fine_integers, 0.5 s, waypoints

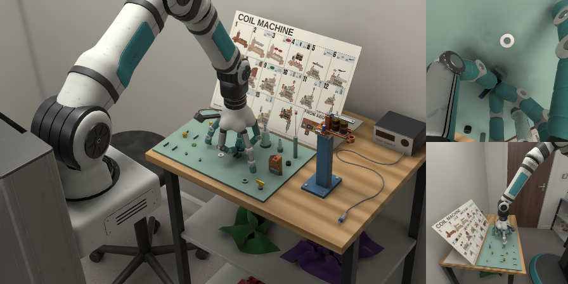R 615 137 23, 0 -1 -100, 100 -8 0, 6, tips 0 -14 132, 91 -30 144, 4 5 132, -8 10 132, -92 -29 144. Base. Camera -444 -944 1162, 54 60 -59, 71 -70 -6
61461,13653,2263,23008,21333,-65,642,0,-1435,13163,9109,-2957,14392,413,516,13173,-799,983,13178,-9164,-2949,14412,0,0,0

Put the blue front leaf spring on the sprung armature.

62250,10243,8222,22899,21436,-65,0,0,-1218,13027,8895,-2869,14534,286,387,12993,-525,826,12994,-8964,-2949,14512,1,-12,-1
